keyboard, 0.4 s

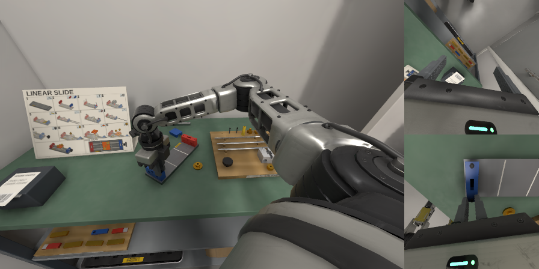R -150 386 315, 0 100 0, 31 0 95, 15. L -450 147 13, 0 100 0, -73 0 -68, 110. Base. Head -43 36. Camera 448, 0 59 81, 100 0 0

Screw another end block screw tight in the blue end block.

R> q50
